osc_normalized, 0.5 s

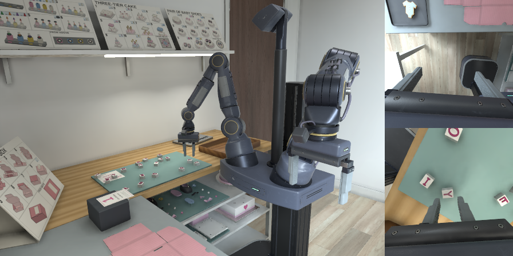R 208 -396 856, 0 -1 -100, 73 -69 0, 36. L 422 463 1051, 0 0 -100, 0 -100 0, 110. Base. Camera 965 773 1339, -54 -81 -23, -82 56 -4

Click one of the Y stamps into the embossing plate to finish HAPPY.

[0.024, 0.034, -0.023, -0.007, -0.001, 0.020, 0.35, 0.000, 0.000, 0.000, 0.000, 0.000, 0.000, -1.00, 0.000, 0.000, 0.000]
